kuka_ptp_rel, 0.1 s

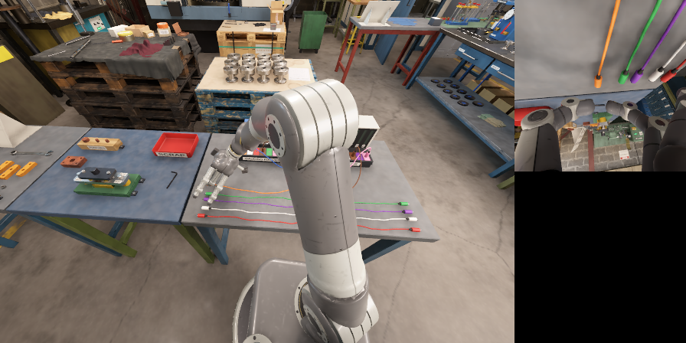R joints -38 27 -9 109 46 58 149, 454 438 58, -16 63 -76, -99 -8 14, 17, tips 0 -21 158, 30 125 157, 0 19 160, -30 125 157. Torso joints 672. Base. Camera 16 167 676, 63 9 -77, 14 -99 0

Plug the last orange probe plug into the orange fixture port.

PTP_REL {A1 0.07, A2 0.51, A3 0.16, A4 0.27, A5 0.81, A6 -0.48, A7 -0.40}
GRIP(16.3)
